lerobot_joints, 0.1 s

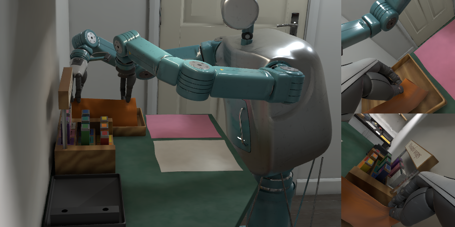R joints 92 18 -41 61 82 -75 -35, 704 -75 917, 11 23 -97, 40 88 26, 0, tips 14 38 123, 23 47 125, 4 57 123. L joints 114 13 -81 79 109 -73 -28, 541 -39 916, 1 11 -99, 6 99 11, 0, tips 17 -57 120, 21 -70 125, 4 -63 125. Torso joints 132. Base. Camera 878 1520 1416, -28 -90 -32, -96 29 4
{"right_j1.pos": 91.6, "right_j2.pos": 17.5, "right_j3.pos": -40.6, "right_j4.pos": 61.3, "right_j5.pos": 81.5, "right_j6.pos": -74.9, "right_j7.pos": -35.4, "right_grip.pos": 0, "right_thumb_x.pos": 13.8, "right_thumb_y.pos": 38.0, "right_thumb_z.pos": 123.0, "right_index_x.pos": 23.1, "right_index_y.pos": 46.7, "right_index_z.pos": 124.5, "right_middle_x.pos": 4.0, "right_middle_y.pos": 56.8, "right_middle_z.pos": 123.0, "left_j1.pos": 114.4, "left_j2.pos": 13.3, "left_j3.pos": -81.5, "left_j4.pos": 79.1, "left_j5.pos": 108.6, "left_j6.pos": -73.5, "left_j7.pos": -27.7, "left_grip.pos": 0, "left_thumb_x.pos": 16.6, "left_thumb_y.pos": -57.5, "left_thumb_z.pos": 120.3, "left_index_x.pos": 21.3, "left_index_y.pos": -70.3, "left_index_z.pos": 124.8, "left_middle_x.pos": 4.1, "left_middle_y.pos": -62.6, "left_middle_z.pos": 124.8, "t1.pos": 131.5, "forward.pos": 0.0, "left.pos": 0.0, "turn_left.pos": 0.0}

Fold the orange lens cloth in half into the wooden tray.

{"right_j1.pos": 90.3, "right_j2.pos": 19.1, "right_j3.pos": -40.1, "right_j4.pos": 61.9, "right_j5.pos": 82.0, "right_j6.pos": -75.5, "right_j7.pos": -36.5, "right_grip.pos": 0, "right_thumb_x.pos": 16.9, "right_thumb_y.pos": 54.0, "right_thumb_z.pos": 117.1, "right_index_x.pos": 18.9, "right_index_y.pos": 33.9, "right_index_z.pos": 118.4, "right_middle_x.pos": 4.1, "right_middle_y.pos": 56.2, "right_middle_z.pos": 122.9, "left_j1.pos": 113.5, "left_j2.pos": 11.5, "left_j3.pos": -82.0, "left_j4.pos": 78.5, "left_j5.pos": 107.4, "left_j6.pos": -72.2, "left_j7.pos": -26.9, "left_grip.pos": 0, "left_thumb_x.pos": 16.7, "left_thumb_y.pos": -64.7, "left_thumb_z.pos": 116.8, "left_index_x.pos": 20.8, "left_index_y.pos": -62.4, "left_index_z.pos": 122.8, "left_middle_x.pos": 3.8, "left_middle_y.pos": -58.7, "left_middle_z.pos": 122.3, "t1.pos": 131.5, "forward.pos": 0.0, "left.pos": 0.1, "turn_left.pos": 0.0}
